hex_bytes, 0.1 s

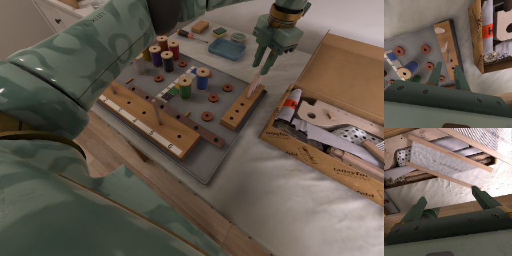R 583 141 -4, 0 100 0, 81 0 -59, 110. L 210 290 410, -2 100 1, 41 2 -91, 30. Base. Head 36 57. Camera 464, 0 84 54, 100 0 0

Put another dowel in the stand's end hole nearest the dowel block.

800800800800800800000805801889800800800B9F800800800800800
